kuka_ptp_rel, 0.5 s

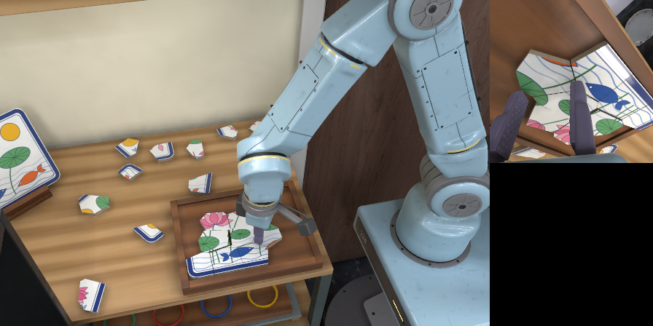R joints 18 20 18 129 -13 35 24, 436 -10 904, 3 7 -100, 52 85 7, 45. Torso joints 469. Base. Camera 568 486 1648, -14 -67 -73, -98 21 -1

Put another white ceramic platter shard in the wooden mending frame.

PTP_REL {A1 3.55, A2 3.07, A3 -9.67, A4 -9.01, A5 -1.36, A6 4.38, A7 5.55}
